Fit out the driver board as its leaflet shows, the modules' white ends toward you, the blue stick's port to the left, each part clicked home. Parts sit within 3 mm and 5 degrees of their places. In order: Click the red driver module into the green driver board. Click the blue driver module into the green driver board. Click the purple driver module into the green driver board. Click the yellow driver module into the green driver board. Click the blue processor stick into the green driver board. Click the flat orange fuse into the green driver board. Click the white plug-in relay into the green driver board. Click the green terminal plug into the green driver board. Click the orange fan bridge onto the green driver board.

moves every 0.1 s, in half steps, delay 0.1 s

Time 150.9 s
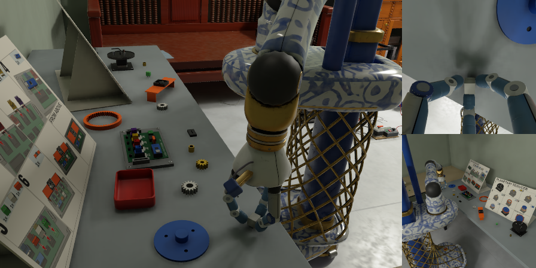C528 R528600367500600500460500592020t500483646i516510646m484509647e554507438

Rt500503500i500499500m505497500
Ri498498499m502498499
Rt500505497i493496496m506496496
Ri491495496m506496496
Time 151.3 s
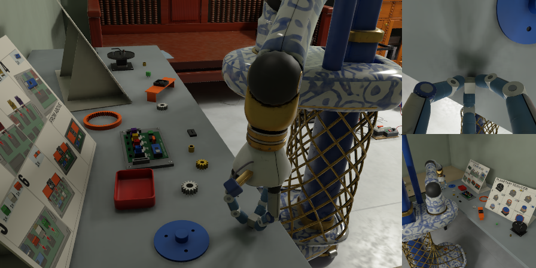C528 R528600367500600500460500592016t500485647i516509647m487508647e554507438

Ri492496496
Rm505497497
Ri494496497
R500492500m506498497
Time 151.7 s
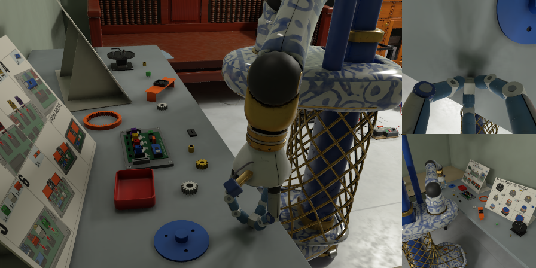C528 R528600367500600500460500592015t500485646i514509646m487507646e554507438

R500480500
R500472500
R500470500
R500478500
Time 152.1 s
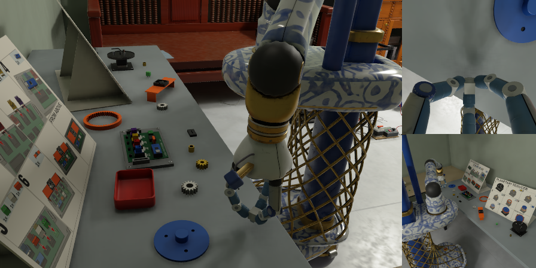C528 R528596367500600500460500592015t500485646i514509646m487507646e554505438

hold
Ri493495496m506497497
Rt500505497
Rt500506497
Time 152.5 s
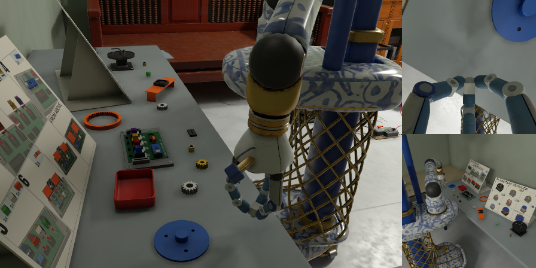C528 R528594367500600500460500592014t500485646i514508646m488507646e554503439

R496490507500498500500m507497497
R488474517500494500500i492495496
R472462538500486500500
R455458560500478500500
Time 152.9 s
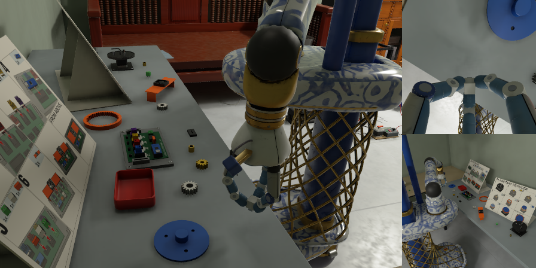C528 R526590369500600500457500590014t500485646i514508646m488507646e554500440

R443468579502472500500t500507497i491494495m507496496
R436482587502470500500m508496496
R435492589502468500500
R433496592502468500500
